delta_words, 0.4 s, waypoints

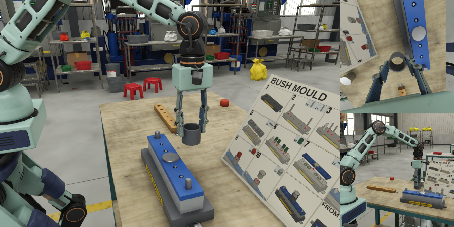R 59 305 638, 1 100 0, -95 1 -32, 55. Base. Camera 431, 0 38 93, 100 1 0

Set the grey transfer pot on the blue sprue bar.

R left 48 up 33 near 69 tipaway 0 close 9 B500500500
